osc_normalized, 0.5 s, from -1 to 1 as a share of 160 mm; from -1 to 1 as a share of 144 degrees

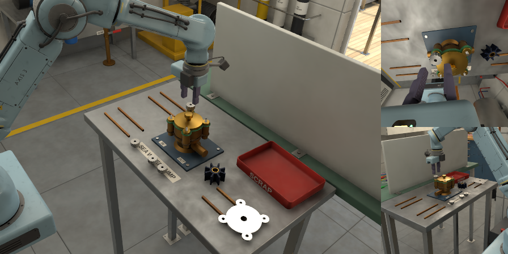R 613 -143 146, 0 0 -100, 11 -99 0, 34. Base. Camera 31 -811 717, 52 61 -60, 78 -63 4

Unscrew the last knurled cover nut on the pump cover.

[0.029, 0.010, -0.030, 0.001, 0.002, -0.010, 0.06, 0.000, 0.000, 0.000]
